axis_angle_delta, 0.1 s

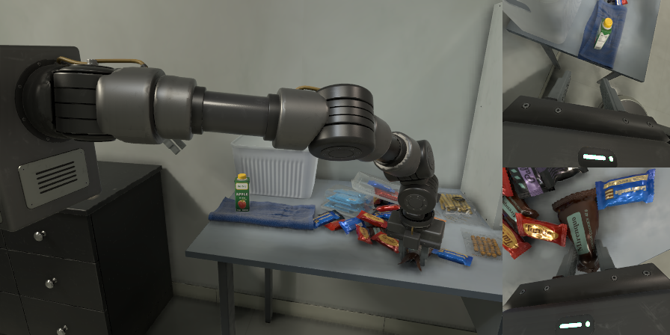R 508 -746 726, 34 -6 -94, -17 -98 0, 34. L 590 -19 912, 20 -62 -75, -95 -31 0, 55. Camera -309 -697 1197, 86 40 -31, 41 -91 -2

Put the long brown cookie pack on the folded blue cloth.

right position: 0.0 0.0 0.1; rotation: -0.95 0.08 0.29 0.6; gripper: 3.4
left position: 0.0 0.0 0.0
